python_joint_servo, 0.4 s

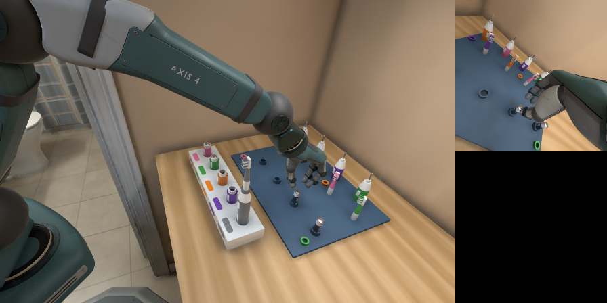R joints 46 24 97 21 0, 492 -428 92, 0 0 -100, 69 -72 0, 20, tips 15 29 125, 21 64 126, 4 64 125. Torso joints 516. Base. Camera 53 -459 485, 70 38 -61, 49 -87 2
arm.servo_j([0.806, 0.423, 1.700, 0.371, 0.001])
arm.gripper.move(0.020)
arm.move_thumb(0.015, 0.029, 0.125)
arm.move_index(0.021, 0.064, 0.126)
arm.move_middle(0.004, 0.064, 0.125)
torso.move(0.516)
base.move(0.000, 0.000, 0.000)

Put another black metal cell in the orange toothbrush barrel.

arm.servo_j([0.807, 0.463, 1.735, 0.297, 0.000])
arm.gripper.move(0.008)
arm.move_thumb(0.015, 0.035, 0.125)
arm.move_index(0.021, 0.058, 0.126)
arm.move_middle(0.004, 0.059, 0.125)
